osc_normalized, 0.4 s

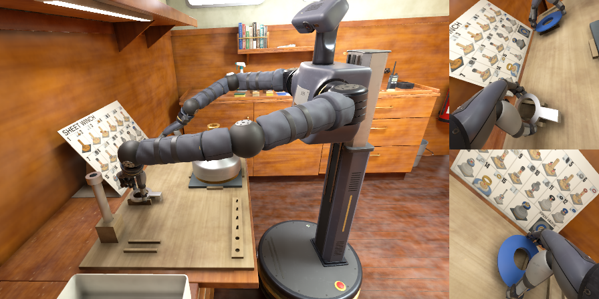R 666 -170 45, 3 0 -100, 100 -3 3, 96, tips 16 -17 120, 21 111 122, 3 111 123, -13 106 122, -28 103 103. L 724 193 46, 0 0 -100, -52 86 0, 66, tips 15 -7 125, 24 -88 126, 6 -88 125, -10 -40 61, -21 -40 55. Base. Camera 454 867 510, -4 -90 -43, -100 6 -4

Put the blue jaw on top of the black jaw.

[-0.267, 0.294, 0.448, 0.036, 0.034, -0.026, -1.00, -0.006, -0.007, -0.001, 0.000, 0.000, 0.000, 0.000, 0.000, 0.000, 0.000, 0.000, 0.000, 0.000, 0.000, 0.000, 0.000, 0.000, 0.000, 0.000, 0.000, 0.000, -0.07, 0.000, 0.000, 0.000, 0.000, 0.000, 0.000, 0.000, 0.000, 0.000, 0.001, -0.002, -0.018, -0.004, 0.001, -0.012, 0.000, 0.000, 0.000]
